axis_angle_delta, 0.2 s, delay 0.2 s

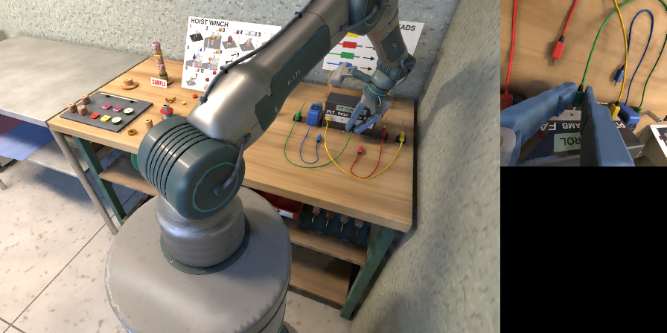R 616 -305 55, 5 29 -96, 15 94 30, 13. Base. Camera -261 -171 643, 71 18 -68, 23 -97 -2

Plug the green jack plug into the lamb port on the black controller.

position: 1.0 -0.3 0.0; gripper: 0.0
base: 0.0 0.0 0.0
